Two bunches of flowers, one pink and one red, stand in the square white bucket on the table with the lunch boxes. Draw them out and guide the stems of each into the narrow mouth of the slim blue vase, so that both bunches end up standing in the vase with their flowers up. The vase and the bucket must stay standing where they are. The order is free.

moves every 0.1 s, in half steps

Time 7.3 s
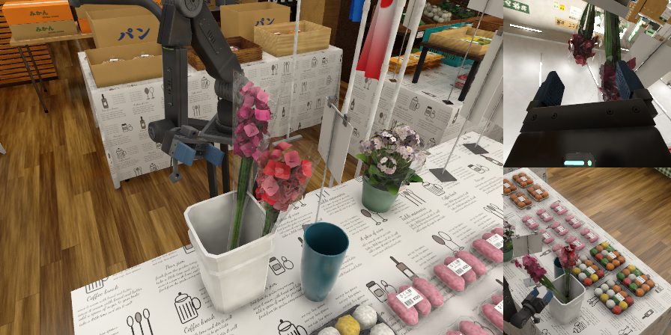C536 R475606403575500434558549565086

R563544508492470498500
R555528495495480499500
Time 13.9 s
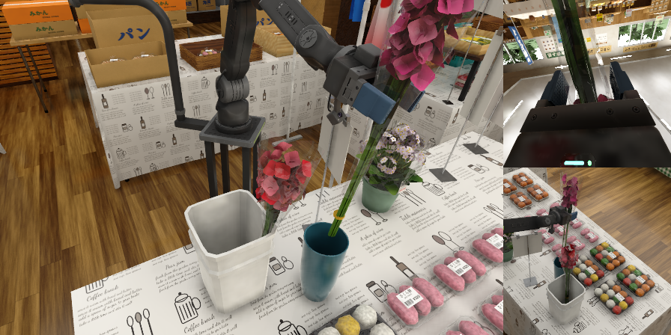C536 R555551356556524421581505559068

R502578503
R499588503
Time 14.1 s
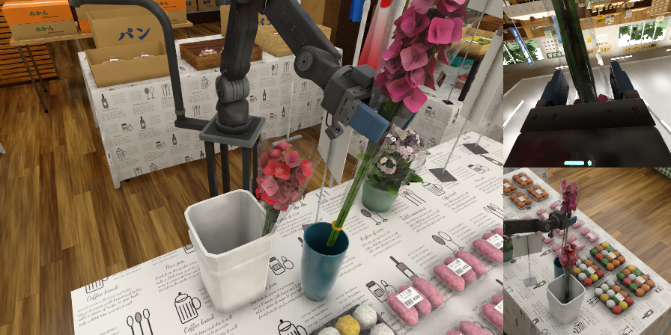C536 R555560356556524421581505559068

R503598505
R504606507
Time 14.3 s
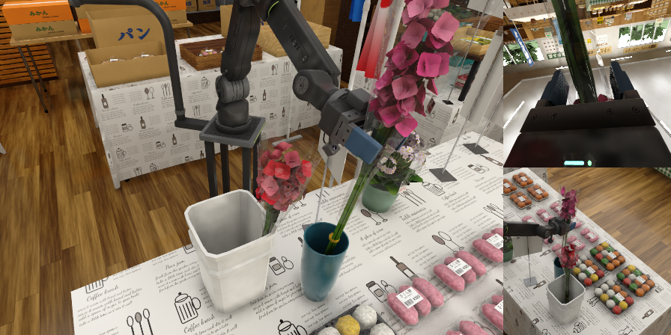C536 R556571357556524421581505559068

R504606507
R503604505
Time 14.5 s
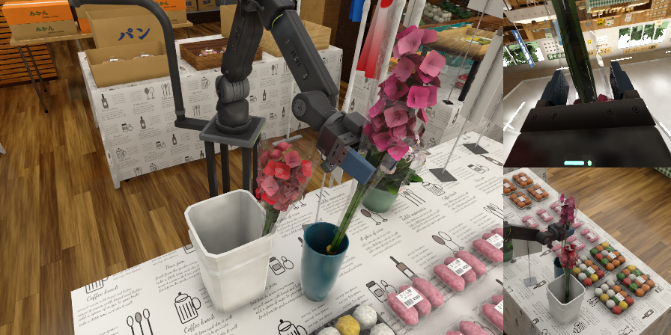C536 R556582357556524421581505559068

R503602505
R503590505
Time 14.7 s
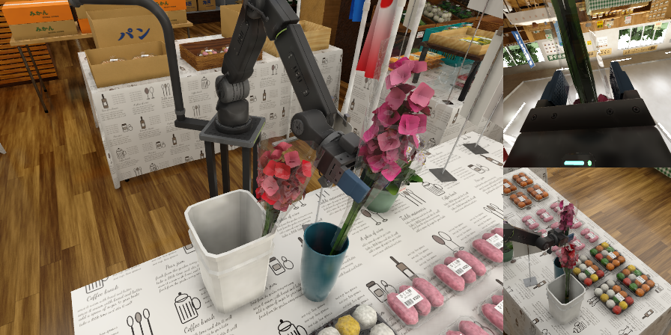C536 R557593358556524421581505559068

R502568503
R501548502
